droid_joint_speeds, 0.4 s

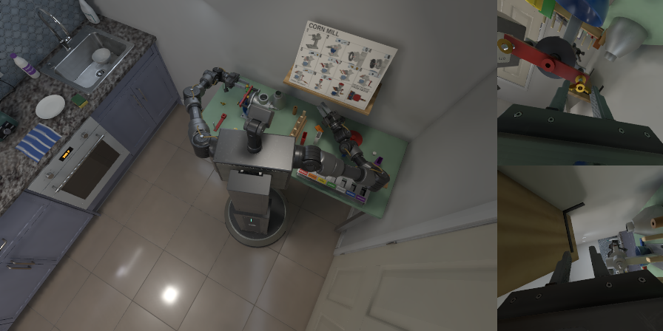R joints -13 69 -14 126 17 17 -23, 474 -314 235, 70 67 25, 9 26 -96, 34. L joints 76 30 -96 50 -12 88 75, 616 154 174, -32 -95 1, 91 -31 -26, 39. Torso joints 746. Base. Camera -454 -101 1489, 37 10 -92, 16 -99 -5

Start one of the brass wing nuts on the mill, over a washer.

[0.01, 0.00, 0.00, 0.00, -0.01, -0.01, 0.00, 0.69, 0.00, -0.02, -0.01, -0.06, 0.01, 0.05, 0.00, 0.74, 0.000, 0.000, 0.000, 0.000]
